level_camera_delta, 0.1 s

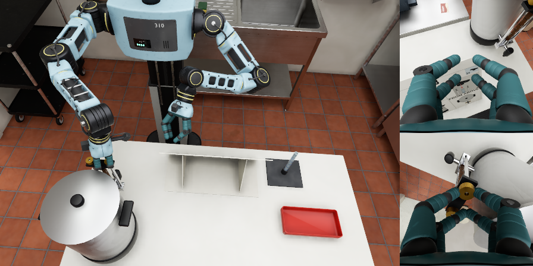R -306 783 418, -19 98 -9, 41 0 -91, 17, tips 19 -16 130, 19 17 131, -19 5 126, -19 -5 126. L -74 784 524, -28 70 -65, -92 0 39, 17, tips 19 17 131, 19 -17 131, -19 -17 131, -19 17 131. Base. Camera 1984, 2 82 57, 100 -3 0

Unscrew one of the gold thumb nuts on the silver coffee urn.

R508500492501422500485t499528485i500458471m500474481r500526480 L500500500500500500501t500500500i500500500m500500500r500500500 B500500500
